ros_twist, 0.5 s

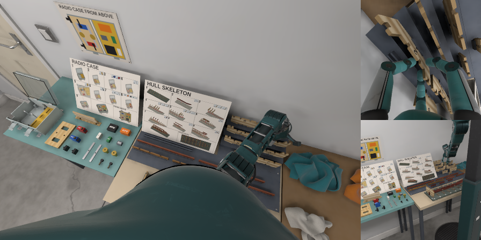R 525 -351 894, 10 -2 -99, -33 94 -5, 25, tips 0 -21 153, 18 10 152, -18 10 152. Base. Camera 98 11 1642, 52 9 -85, 16 -99 0

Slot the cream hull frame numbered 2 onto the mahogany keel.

twist: {linear: {x: 0.000, y: 0.000, z: 0.000}, angular: {x: 0.00, y: 0.00, z: 0.00}}
gripper: {position: 0.000}
thumb: {thumb_x: 0.000, thumb_y: 0.018, thumb_z: 0.000}
index: {index_x: -0.037, index_y: -0.021, index_z: -0.011}
middle: {middle_x: 0.018, middle_y: -0.009, middle_z: -0.001}
cmd_vel: {linear: {x: 0.000, y: 0.000}, angular: {z: 0.000}}
